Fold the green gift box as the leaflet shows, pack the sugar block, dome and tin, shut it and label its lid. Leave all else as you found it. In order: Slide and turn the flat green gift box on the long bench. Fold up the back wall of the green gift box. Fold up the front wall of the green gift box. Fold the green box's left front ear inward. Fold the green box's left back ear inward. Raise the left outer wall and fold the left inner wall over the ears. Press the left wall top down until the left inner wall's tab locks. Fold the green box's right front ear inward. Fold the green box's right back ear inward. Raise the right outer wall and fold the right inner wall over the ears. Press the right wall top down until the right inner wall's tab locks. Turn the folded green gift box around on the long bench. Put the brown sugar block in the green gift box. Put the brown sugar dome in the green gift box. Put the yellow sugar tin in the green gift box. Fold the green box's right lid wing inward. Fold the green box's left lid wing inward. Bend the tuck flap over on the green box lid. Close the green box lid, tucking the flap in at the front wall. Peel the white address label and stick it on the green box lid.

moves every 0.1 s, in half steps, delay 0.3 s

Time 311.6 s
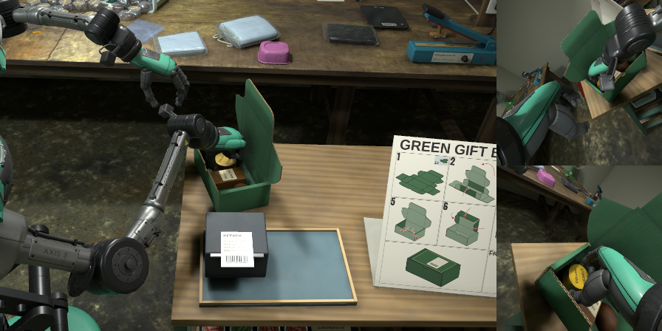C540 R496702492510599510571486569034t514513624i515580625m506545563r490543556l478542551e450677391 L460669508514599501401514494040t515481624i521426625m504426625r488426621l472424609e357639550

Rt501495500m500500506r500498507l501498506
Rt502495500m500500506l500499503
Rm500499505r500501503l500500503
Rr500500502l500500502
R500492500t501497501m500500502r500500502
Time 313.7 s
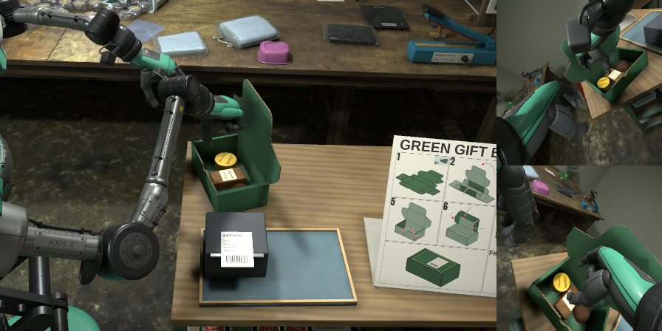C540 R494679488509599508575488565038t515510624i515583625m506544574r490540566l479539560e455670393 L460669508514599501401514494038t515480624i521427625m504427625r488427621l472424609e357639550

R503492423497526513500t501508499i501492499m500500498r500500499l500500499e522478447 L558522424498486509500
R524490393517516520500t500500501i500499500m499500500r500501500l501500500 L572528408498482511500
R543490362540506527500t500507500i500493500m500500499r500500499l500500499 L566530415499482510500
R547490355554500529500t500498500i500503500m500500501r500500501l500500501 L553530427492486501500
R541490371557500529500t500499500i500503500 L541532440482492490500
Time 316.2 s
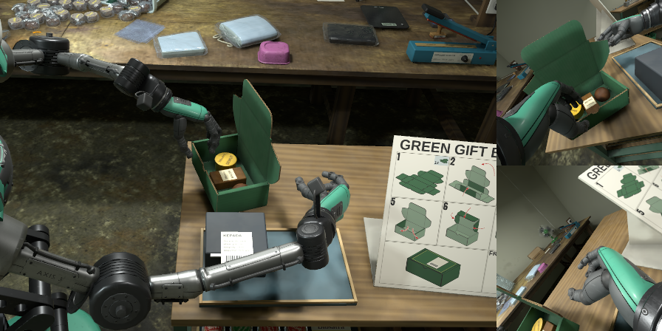C540 R542678452465526590593500536029t515516624i515577625m506544574r490540566l478539559e456674376 L482683480523595479404518479036t515479624i521428625m504428625r488427621l472425609e384660541

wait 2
L503518500500502500500t500496500i500503500m500504500r500503500l500504500e497498503
L504534498t500495500i500504500m500505500r500504500l500505500
L504540501500502500500t500495500i500504500m500505500r500504500l500505500
L503536500500502500500t500495500i500504500m500505500r500504500l500505500
L500532500t500496500i500504500m500505500r500504500l500505500
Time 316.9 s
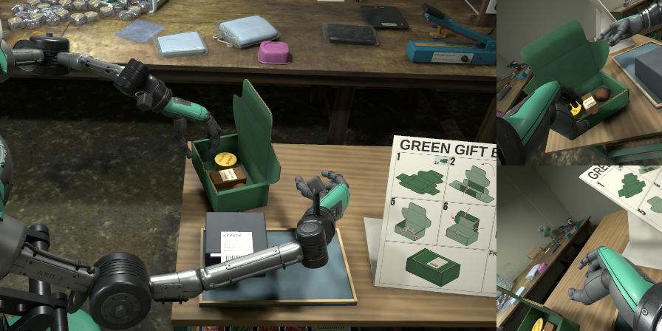C540 R542678452465526590593500536029t515516624i515577625m506544574r490540566l478539559e456674376 L482684480522595479404518479034t515478624i521428625m504429625r488428621l472426609e384660541

L498528499t500496500i500504500m500505500r500504500l500505500
Lt500496500i500504500m500505500r500504500l500506500
L500506500t500496500i500504500m500505500r500504500l500506500
Lt500495500i500504500m500505500r500504500l500506500
Lt500495500i500505500m500505500r500504500l500506500
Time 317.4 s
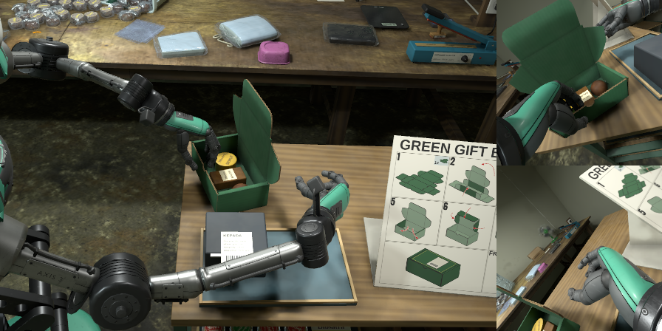C540 R542678452465526590593500536029t515516624i515577625m506544574r490540566l478539559e456674376 L483693480522595479404518481019t515470624i521435625m504437625r488435621l472435609e383663540

Lt500495500i500505500m500505500r500504500l500506500
Lt500497500i500505500m500505500r500504500l500505500
L500504500t500500499i500505500m500504500r500504500
L500508500i500505500m500503500r500504500
L500512500t500497500i500501500m500501500r500506500l500502500
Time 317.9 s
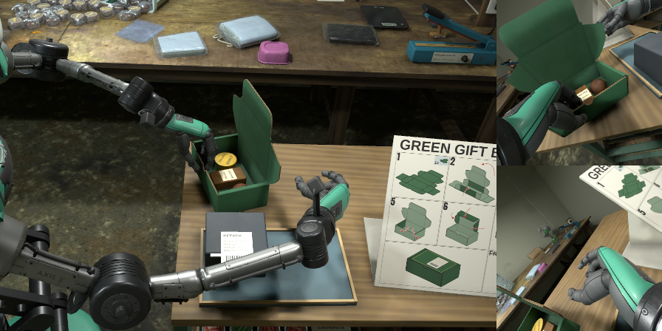C540 R542678452465526590593500536029t515516624i515577625m506544574r490540566l478539559e456674376 L483694480522595479404518481006t515464625i521442625m504445626r488441621l472444609e382663540

L500512500t501487497i500504498m500502499r500507500l500503500
L500508500t502475490i499510494m500505496
Lt504466482i499517491m501509494
Lt503468483
L502502501t503470485i500518492r501505497
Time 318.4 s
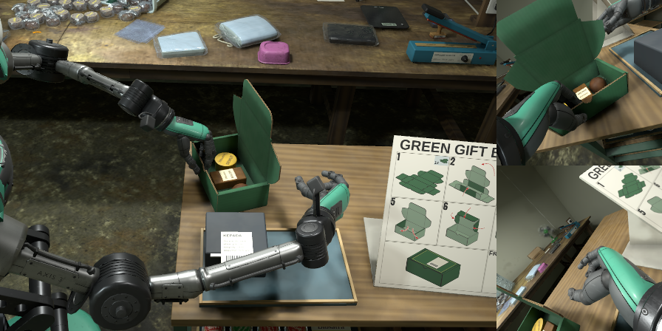C540 R542678452465526590593500536029t515516624i515577625m506544574r490540566l478539559e456674376 L483696480522595479404518481000t516462625i521447625m504449626r488449622l472449610e382664540

R497500503 Lm499510495r501506497
R490500515500502500500 L500506500m499511494
R478500526500504500500 L498510499t502470484m500510495r500504498
R472500520500504500500 L500514497
R472500505 L500518497
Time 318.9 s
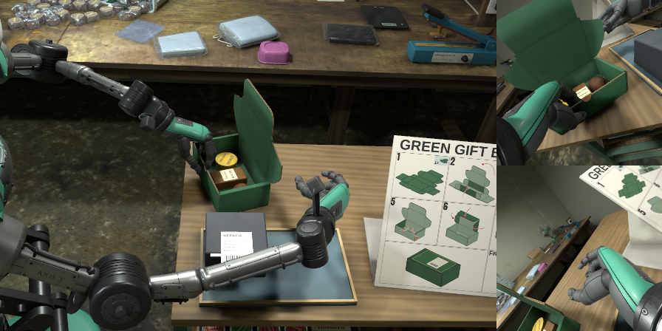C540 R542678453465526590593500536029t515516624i515577625m506544574r490540566l478539559e456674376 L483696480522595479404518481000t517459624i523446625m505449625r488452621l473450609e382664540

R468500494
R465502488
R464502487
R464500490 Lt500470484i495518491m499509495r501504498l497500500
R464500495
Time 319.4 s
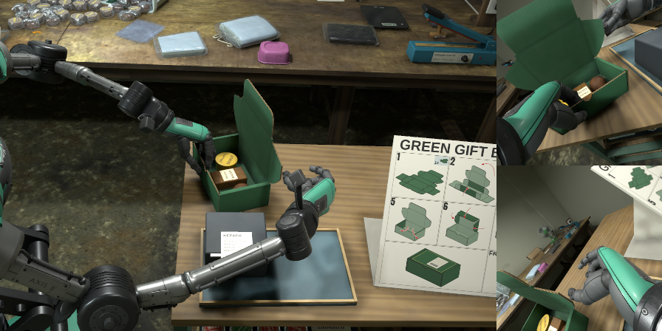C540 R535677456468526591594500534029t515516624i515577625m506544574r490540566l478539559e450681374 L483696481523595480404519481000t518459623i525447625m506450625r487452621l474450609e382664540

R464500498t501497500
R467500508
R469500518t501495500
R474502527
R480500535t501495500 Lt501471485r502506498
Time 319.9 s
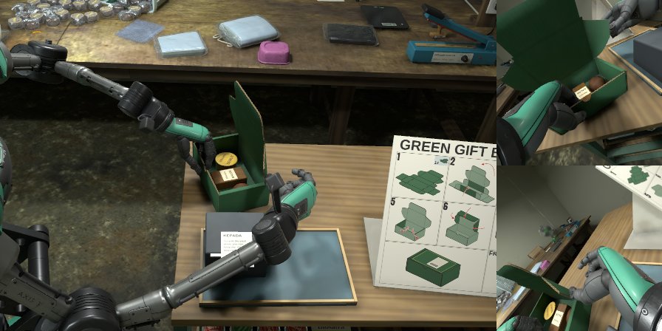C540 R525678453468526591594500533026t515519624i515577625m506544574r490540566l478539559e443688369 L483696480523595480404519481000t516459623i519446625m503449625r487452621l472450609e382664540

R487500539t502495501
R491500540
R498502538
R507502535500502500500
R509502523
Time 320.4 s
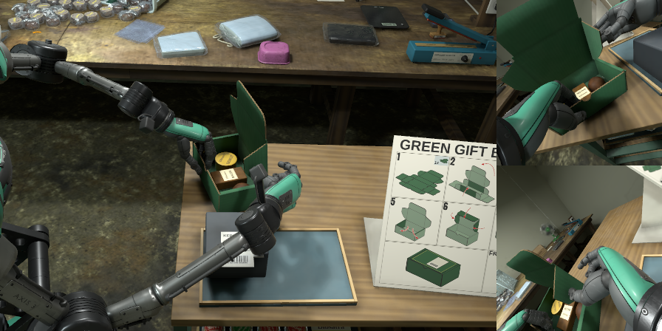C540 R519677460467526591594500534029t514516624i515577625m506544574r490540566l478539559e440690370 L483696480523595479404519481000t516459623i519446625m503449625r487452622l472450609e382664540

Rt500501500
Rt499501500 Lt500471485r501505497
R502502501t499502500
Rt499500500i500498500
R502502504t499500500i500492500
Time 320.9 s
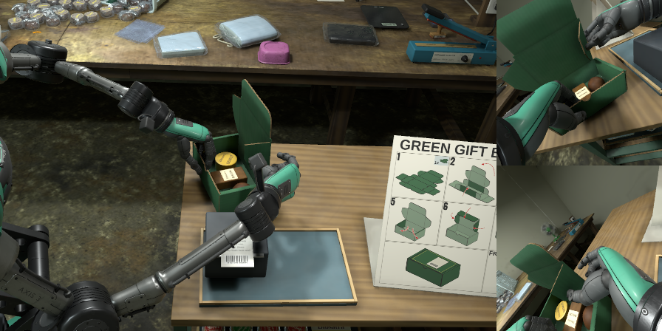C540 R519677466468526591594500534033t516513625i515577625m506544574r490540566l478539559e441689374 L483696480523595479404519481000t516459623i519446625m503449625r488452622l472450609e382664540

R502502507i500489500
Ri500489500
R502502507t499501500i500492500 Lt499472486r501506497l498500500
R502502507t500509499i501497499m500500499r500500499e505496494
R501502508m500500498r500500497l501501498e506494490
Rt500511499i500496499m500500497e505496491 L499518502
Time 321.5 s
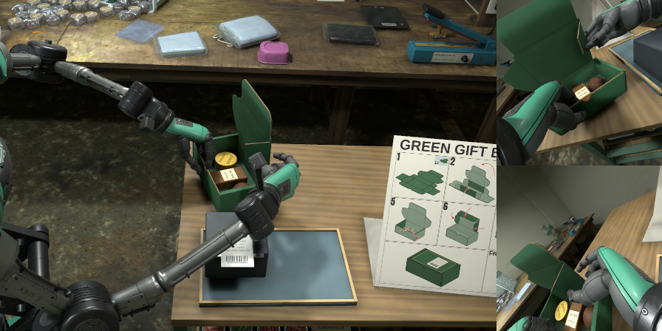C540 R519677467468526591594500533027t516513625i515567625m506544574r490540566l478539559e441689374 L483696480523595479404519481000t516459623i519446625m503449625r488452621l472450609e382664540

hold
Rt499506499i500496499r500501499l500500499
Rt499506499i500496499m500500499r500501499
Rt499506499
hold
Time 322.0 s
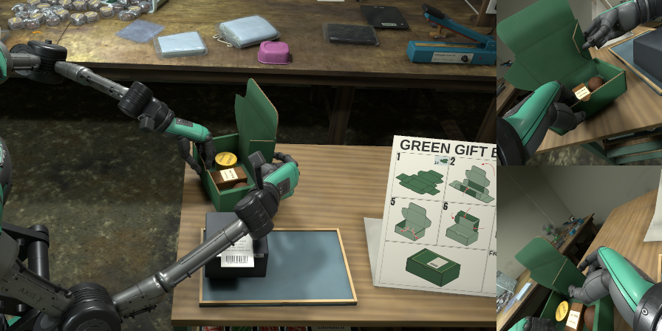C540 R519678468468526591594500533015t516522624i516561624m506544571r490540564l479540557e442689373 L483696480523595479404519481000t516459623i519446625m503449625r487452621l472450609e382664540

Rt500505499i501496499 Lt498472486
hold
Rt500506499i500495499r500500499
Rt500507499i500494499m500500499l500500499
Rt501508499i501493498
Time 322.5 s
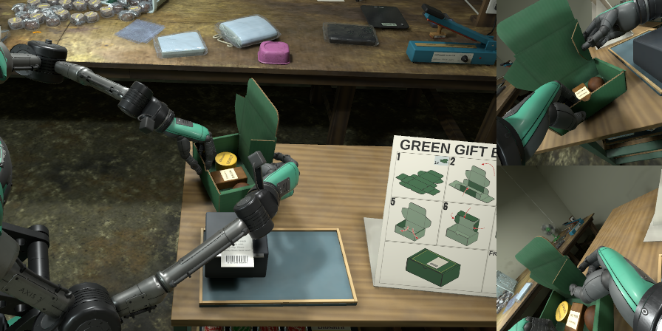C540 R519678468468526591594500533012t516525624i516559624m506543570r490541563l479540557e442689373 L483696480523595479404519481000t516459623i519446625m503449625r487452621l472450609e382664540

Rt501509498i501492497r500500499
Rt501510498i501491497m500500499r500500498l500500499
Rt501510498i501490497
Rt501510498i502490497m500501499l500501499
Rt501511497i502489496m500501499r499501499
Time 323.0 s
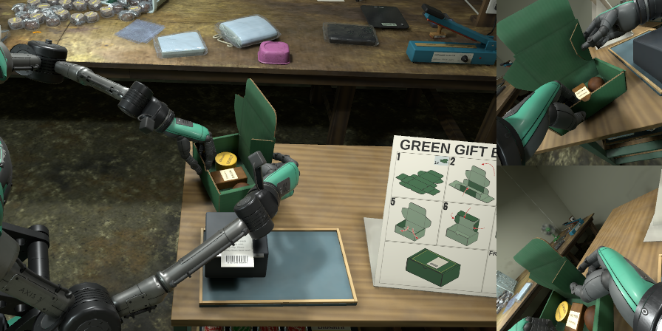C540 R519678468468526591594500533007t516528623i516557624m506543569r490541562l479540556e442689373 L483696480523595479404519481000t515459623i519446625m503449625r487452621l472450609e382664540

Rt501512497i502488496m500500498l501501499
Rt501512496i502488495r500501499 Lt497472486i501518492l497500500
Rt501513496i502488495m500500498r500501498l500500498
Rt501507498i501494498m500501497r500501497
Rt500501500i500499500l500501498
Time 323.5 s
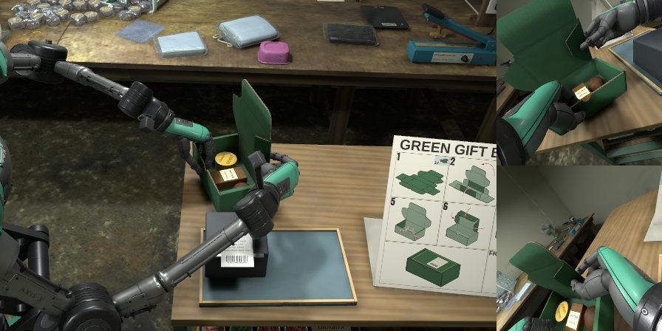C540 R519678468468526591594500533000t516534623i517551623m506544567r490542560l478541554e442689373 L483696480523595479404519481000t515459623i519446625m503449625r487452621l472450609e382664540

Rt501500501i500500501
Rt501498501i500501501m500500501r500500501l501500500
Rt501501500i500499500m500499502r500499502l501499502
Rt501503499i500497499m500499503r500499502
Rr500499502l500499502 Lt497472486i503519491
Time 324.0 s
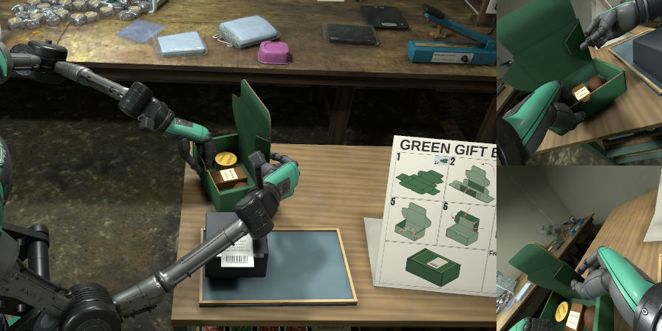C540 R519678468468526591594500533001t516533624i517552624m506545564r490543557l478542552e442689373 L483696480523595479404519482000t515459623i516446625m503449625r487452621l471450609e382664540

Rt501502500i500498500m500500502
Rt500501500m500500502r500500502l500499502
R503500497i500499500m500500501r500500501l501500500 Lt496472486i500517492l496500500
R506500490t500501500i500500499m500500499r500500499l500501499
R509502484t500499499i500501499
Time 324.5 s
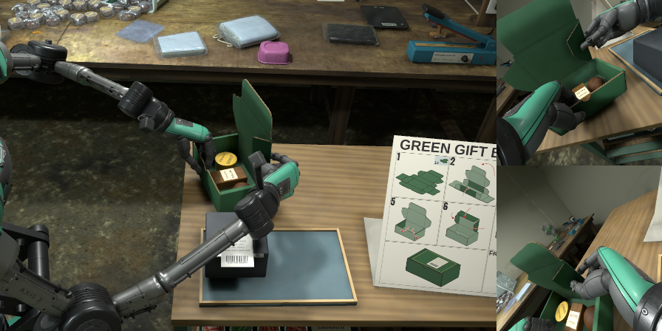C540 R519678468468526591594500533002t516532624i516554625m506544567r490541560l478540554e442689373 L483696480523595479404519481000t515459623i520446625m503449625r487452621l471450609e382664540

R508502478t500499499i500501499
R509502471t501499500i500501500
R514502462t501498500i500502500
R519502448t500492500i499512500m500500502r500500502l501499502
R525502432t499490500i499515500m500499504l501498503
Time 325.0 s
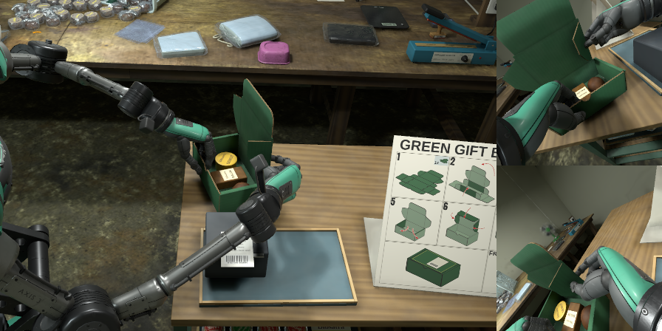C540 R520677465468526591594500533006t516529624i516556625m506544567r490541559l478541554e442689371 L483696480523595480404519481000t515459623i520446625m503449625r487452621l472449609e382664540

R523502440t499494500l500499504
R513502469t499499500m500499503r500500502l500499503
R504500495i500502500m500500502
Rm500500502r500500502l501500502
Rm500501502r500500502
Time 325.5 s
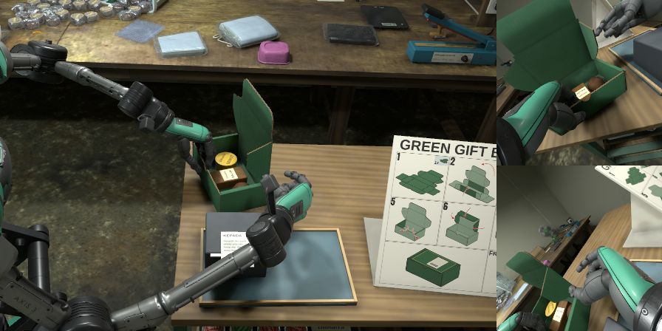C540 R524678451468526591594500533021t515521624i515570625m507543571r490541561l479539557e443688365 L483696480523595480404519481000t515459623i520446625m503449625r487452621l472449609e382664540

hold
Rr500500502
R504504501r500499501
Rr500499501
hold
Lt495473486l495501500
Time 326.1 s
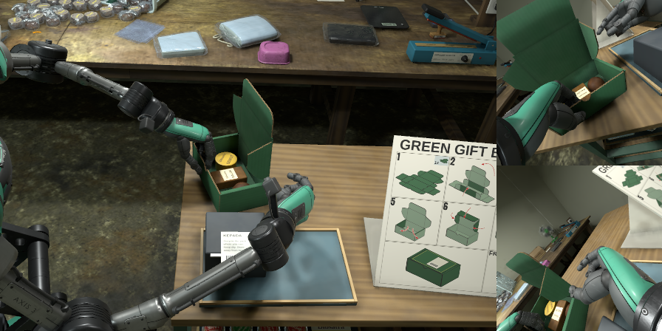C540 R525677450468526591594500533022t515522624i515572625m507544574r490541565l479539560e443688365 L483696480523595480404519481000t515459623i520446625m503449625r487452621l472449609e382664540

hold
L502500501500500500500
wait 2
L500502500
hold
L500500500500500500500
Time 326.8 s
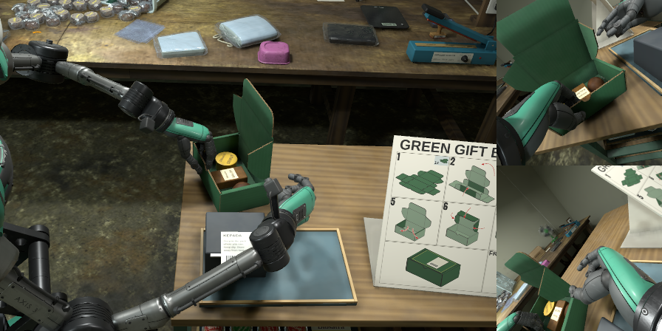C540 R525678450468526591594500533022t515522624i515572625m507544574r490540566l479539560e443688365 L483696480523595480404519482000t515459623i520446625m503449625r487452621l470449610e382664540

Ll497502499
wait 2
Lt497480491i500513495m502507497r502505497l499501500
Lt498493497i500505498m501502499r501502499l499500500
Lt500501500i500499500m499500500r500499500l500499500
Li500499500m499499500r499499500l499498500
Lt499501500i500498500m499498500r499498500l500498500
Lt499502500i500498500m500497500r500497500l499496500
Lt499506500i500494500m500493500r500493500l499492500
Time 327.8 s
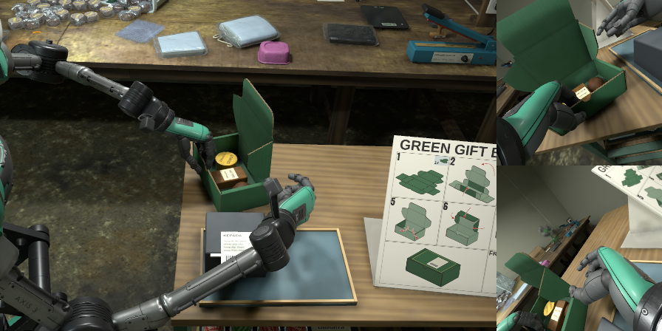C540 R525678450468526591594500533022t515522624i515572625m507544574r490540566l479539560e443688365 L483696480523595480404520482000t516460623i520445625m503449625r487452622l472450609e382664540

Lt499513500i500489500m501488500r500487500l500485500
Lt500516500i500485500m501488499r500484500l500483500
Lt500517501i501484500m501486500r501483500l501484501
Lt500510500i501490500m501487500l500487500
Lr500490500l501492500
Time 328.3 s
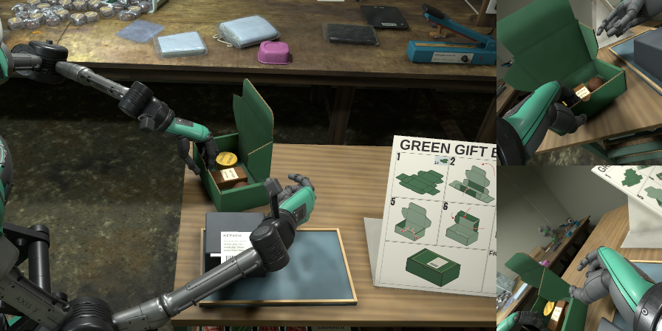C540 R525678450468526591594500533022t515522624i515572625m507544574r490540566l479539560e443688365 L483696480523595480404520481013t515467624i520438625m503440625r487443621l471440609e382664540

Lt500502500r500494500
hold
R497498497498500499500
R483494486490498496500 L498502499499500502500
R467490471478496492500 L497502500497500503500
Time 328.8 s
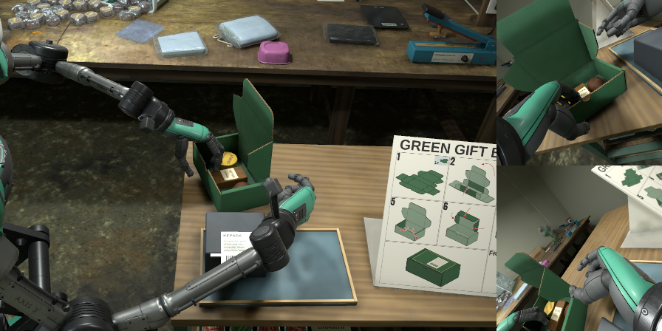C540 R525678450468526591594500533022t515522624i515572625m507544574r490540566l479539560e443688365 L483696480523595480404520481045t515483624i521423625m504423625r487423621l472421610e382664540

R458486466472494489500 L497496500
R457486470472494489500 L500486500
R459488477474494490500 L500482500
R460490482472494489500 L502480501
R462492486472494489500 L502462501
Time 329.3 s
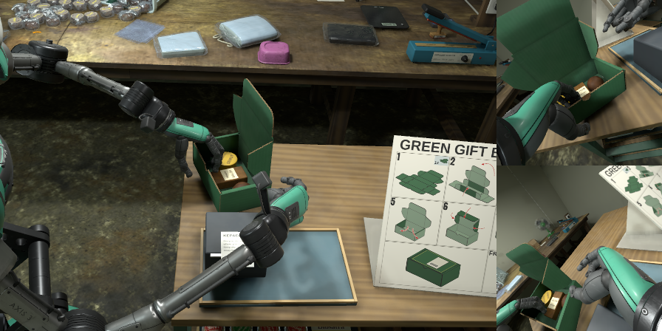C540 R520677445468539586594500535022t515522624i515572625m507544574r490540566l479539560e442687357 L483696480522595479403518481046t514484624i521423625m504423625r487422621l472420610e382664540

R464492487474496488500 L500442500
R468492491475496489500 L500438500506498505500
R474494493472494489500 L499448502512496510500
R476496500472496489500 L495458509517494517500
R476496506474498488500 L488464516520494520500
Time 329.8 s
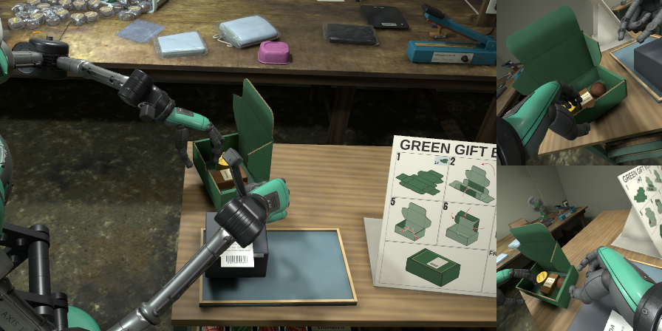C540 R510675440469562573592499539022t515522624i515572625m507544574r490540566l479539560e442684348 L483688480522595479403518481046t514484624i521423625m504423625r487422621l472420610e384661541

R471496515475498486500 L482472524523494520500
R469496523475498486500 L478478537518494519500
R468498531473498485500 L475482568489496509500e450476530
R467500538472498486500 L476484601457498497500e383474552
R466500542474498488500 L481486613440498490500
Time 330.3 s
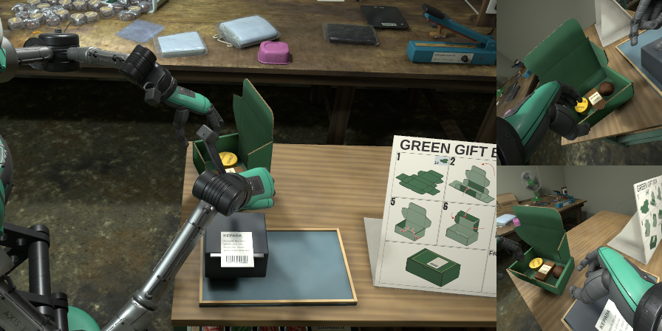C540 R504675439476580555591499542022t515522624i515572625m507544574r490540566l479539560e445679346 L480677484509599494403508478046t514484624i521423625m504423625r487422621l472420610e392656539

R466500545475498486500 L489486607437498487500
R469502545475498486500 L504492590438498486500
R472502545475500486500 L515498577438496483500
R475504544475500486500 L529504570438492483500
R475504544472498486500 L540508567439490482500
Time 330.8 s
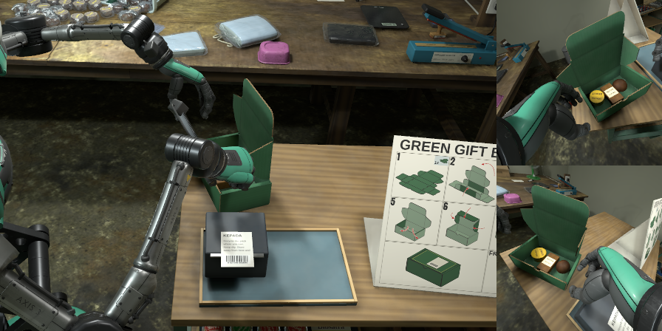C540 R495675448486593534590498544022t515522624i515572625m507544574r490540566l479539560e452675353 L475673506510592463403500476046t515484624i521423625m504423625r487422621l472420610e369649548

R477504541472498486500 L552512559439490482500
R481504537478498486500 L565514551442490481500
R488508529491498489500 L579512537455494482500
R494512522505498494500 L594510523468496482500
R497518516521496497500 L612506505479498482500e622530447
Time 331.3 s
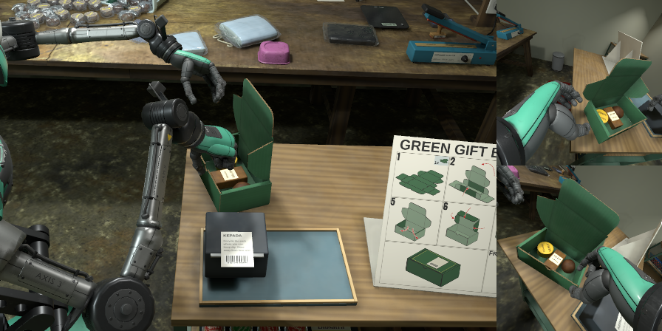C540 R489676458498599511589497545022t515522624i515572625m507544574r490540566l479539560e458671368 L484673523525557422405500470046t515484624i521423625m504423625r487422621l472420610e365656547

R501524514528496498500 L619504492485500484500
R505530515530496499500 L581500486492500491500
R507530514527496500500 L533498489
R502518510518498500500
hold
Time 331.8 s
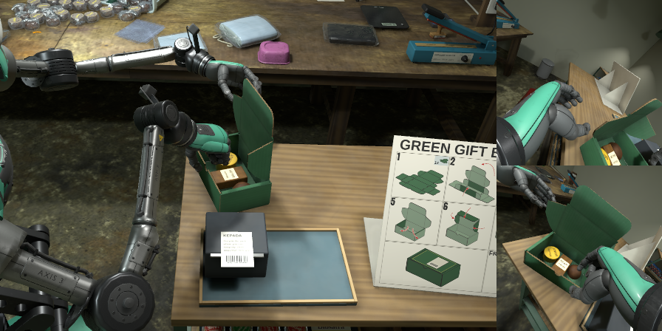C540 R488680465504598517588488547022t515522624i515572625m507544574r490540566l479539560e456674368 L510675528534527410406506467046t515484624i521423625m504423625r487422621l472420610e392667534

hold
R501502498
hold
hold
R498498499
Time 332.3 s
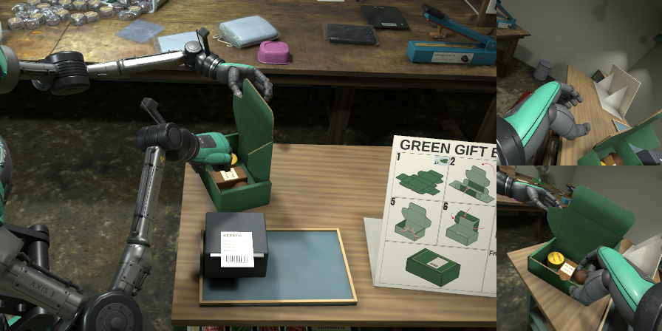C540 R489684467503595530587482546022t515522624i515572625m507544574r490540566l479539560e452678364 L514675527534526410406507466046t515484624i521423625m504423625r487422621l472420610e397667531

R497496497 L498498499
L498498499
hold
hold
R500518503501496498500t500504500i500496500
R503534505501494498500
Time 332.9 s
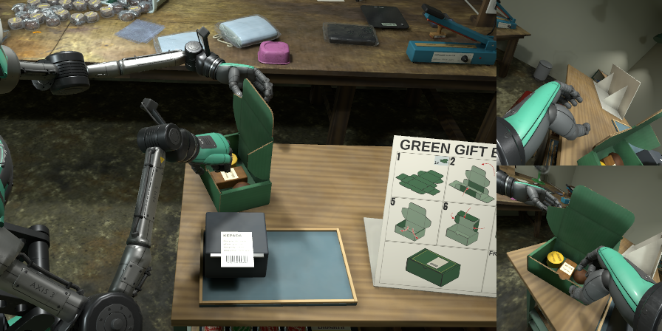C540 R489684467503595530587482546022t515522624i515572625m507544574r490540566l479539560e452678364 L514674527534526410406507466046t515484624i521423625m504423625r487422621l472420610e396667532

R505542504500494500500t500504500e493506486
R503536503500494500500t500503500i500496500
R500532500t500503500
R498528499t500503500i500496500
R500516500t500503500i500496500
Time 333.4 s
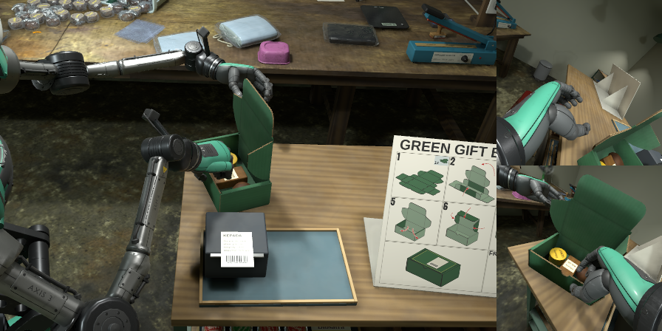C540 R489691468502595531585482550016t515526624i515568625m507544574r490540566l479539560e451680362 L514675527534526410406507466046t515484624i521423625m504423625r487422621l472420610e396667532

Rt500503500i500496500
Rt500503500i500496500
Rt500503500i500496500
Rt500503500i500496500
R498500499t500503500i501496500
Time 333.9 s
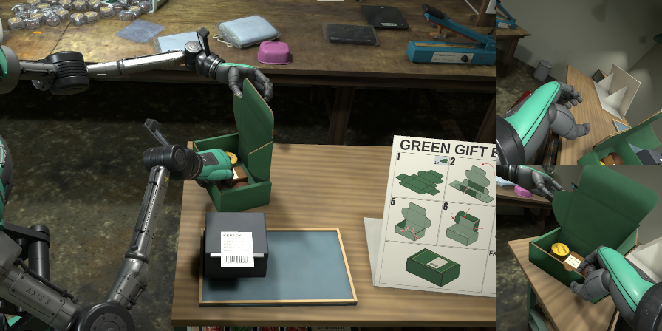C540 R489696468502595531584482551008t515530624i516562625m507544574r490540566l479539560e449681361 L514674527534526410406507466046t515484624i521423625m504423625r487422621l472420610e396667532

R498504499t500503500i501496500
R500510500t500504500i501496500
R500512500t500499500i500496500
R500516500i500496500
R501516498t500503499i500497499
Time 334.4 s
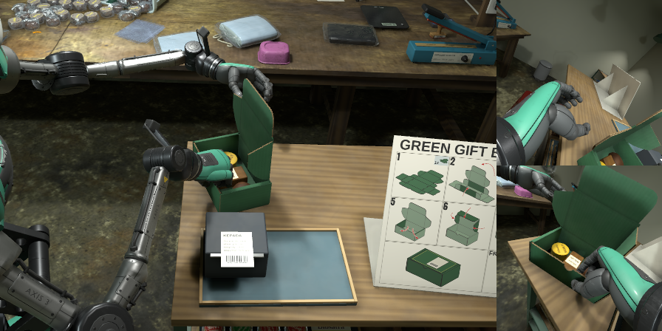C540 R489696468502595531584482551001t515534624i517556625m507544574r490540566l479539560e449681361 L514674527534526410406507466046t515484624i521423625m504423625r487422621l472420610e396667532

Rt501515496i502489495m500499500r500500499l500500498
Rt502527490i504479489m500499498r500500497l500500497
Rt504534483i506473483m500500497
Ri505475484r500500497l501500497
R501512498m500500497r500500497
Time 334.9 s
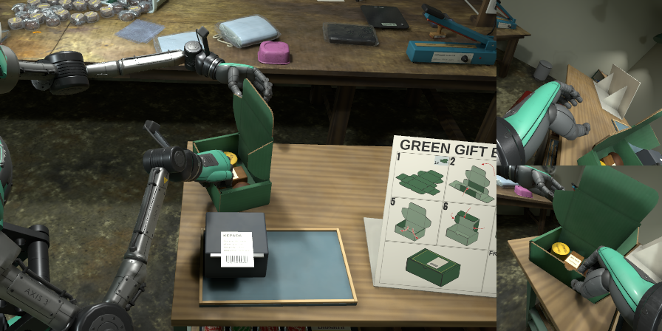C540 R489697468503595531584481551000t516535624i517549624m507544571r490540565l479539559e449681361 L514674527534526410406507466046t515484624i521423625m504423625r487422621l472420610e396667532

Rt503532484m500500497l501501498 L503500497
R503512500m500500497r500500497l500500498 L504502483500498503500
R503512500t502531485m500500497l500500498 L503504466499494504500
R502514501 L495504466499494504500
Rm500499498r499501498l500501498 L483504477
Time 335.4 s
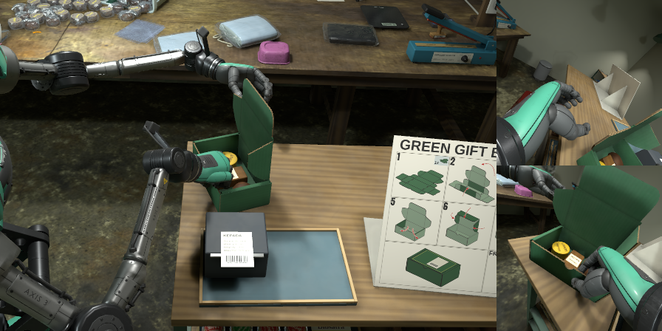C540 R489697468502595531584482551000t517537623i517549624m507546566r491540560l479540555e449681360 L514674526534526410406507466046t515484624i521423625m504423625r487422621l472420610e396667532

L471502485499500502500
L465504485499500502500
Rr500501499l500501499 L463502484
L465502480
L469502478t501501500
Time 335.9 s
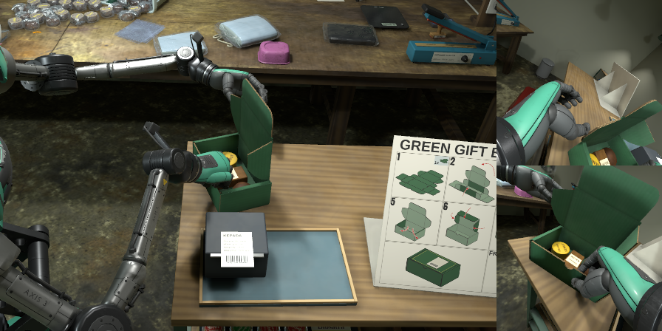C540 R489697468502595531584481550000t517537623i517549623m507545563r490541557l479540552e449682360 L510675519536526411407504463046t514484624i521423625m504423625r487422621l472420610e389670534

Rr500502499l500501499 L474502472
L484502467t501504501
L493502462t502505501e486496507
L504502459t502506501
L511502460
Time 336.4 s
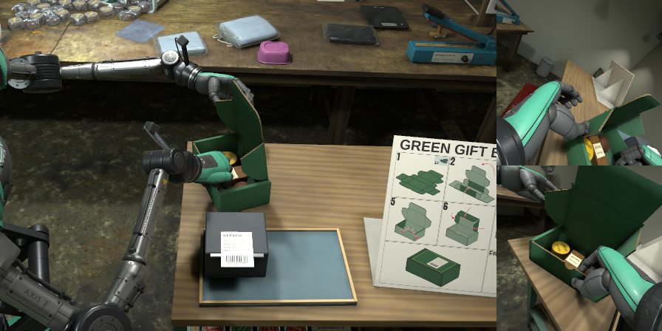C540 R489697468502595531584481550000t517537623i517549623m507545563r490542556l478542551e449682360 L501675513537526411407504463042t514480624i521423625m504423625r487422621l472420610e378671537

R502514501 L517500462t502505500
L522500463t501504500
L526500467t501502500
L528502474
L522500484t501500500
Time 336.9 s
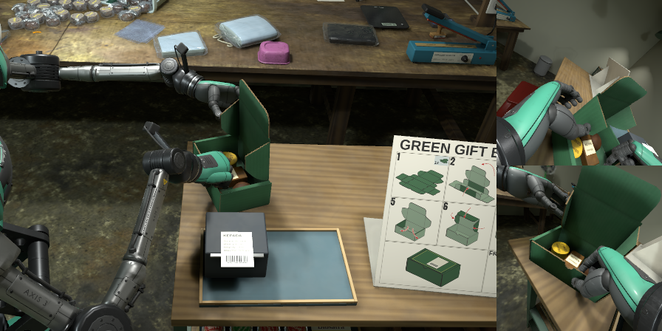C540 R489697468502595531584481550000t517538623i517549624m507545563r490543556l478542550e449682360 L503675504536526410407504463048t515486625i521423625m504423625r487422621l472420610e378671537

Lt500499500
Lt500498500
Rt502530485i506473483 Lt500497500
Lt500497500
Lt500497500
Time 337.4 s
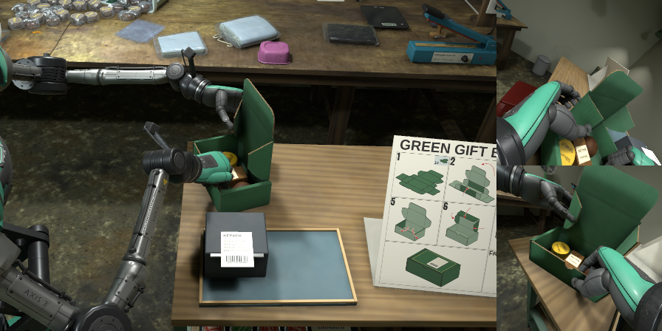C540 R489697468502595531584481550000t517538623i517549624m507545563r490543556l478542550e449682360 L507675499536526410407504464049t516487624i521423625m504423625r487422621l472420610e383671536

L504504501t500497500
L506506502t500497500
Lt499497500
Lt499497500
Lt499497500
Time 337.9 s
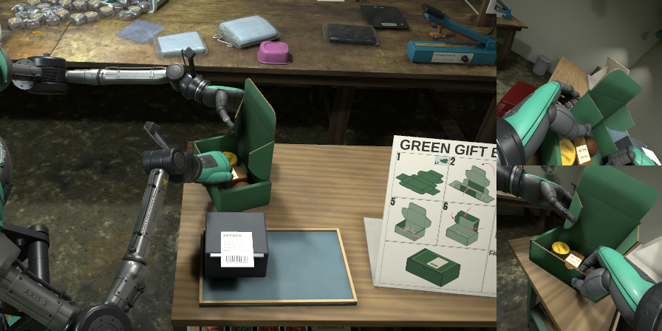C540 R489697468502595531584481550000t517538623i517549624m507545563r490543556l478542550e449682360 L507675499536526410407504463047t516485625i521423625m504423625r487422621l472420610e383671536

hold
L503502500t499499500i500504500m500503501r500504500l500503500
L504502498i500509500m500509501r500509500l500508500
L505502497t499500500i500512500m500512500r500512500l500511500
L505502497i500512500m500512500r500512500l500511500
L505502497t500494499i500499499m500499499r500503500l500504500
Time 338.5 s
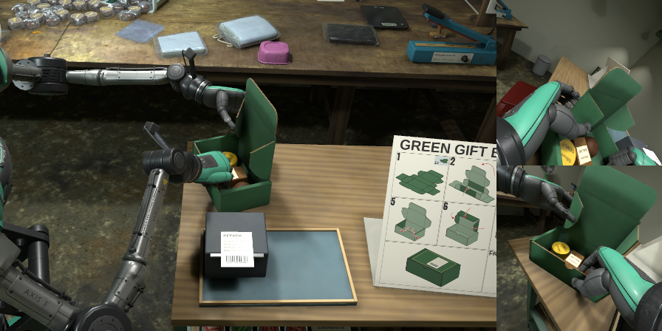C540 R489697468502595531584481550000t517538623i517549623m507545563r490543556l478542550e449682360 L507676499536526410407504463044t516484625i521425625m504425626r487424622l472422610e383671535

L505502497t500491499i500497499
L505502497t500488498i500500499m500499499r500499500l500500499
Lt500490499r500503500l500504500
Lm500503500r500504500
Li500502500m500502500
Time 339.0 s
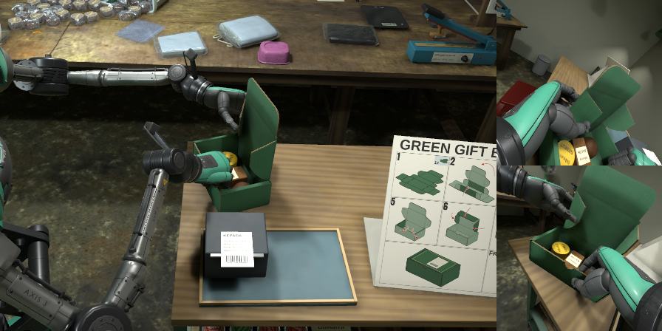C540 R489697468502595531584481550000t517538623i517549624m507545563r490543556l478542550e449682360 L508676498536526410407504464032t516479624i521432625m504431625r487434622l472432610e384672535

Rt501530486i506473483 Lt499496499m500502500r500502500l500502500
Lt499496499i500502500r500502500
Lt500495499m500502500l500502500
Li500502500r500502500
Lt500495499i500502500
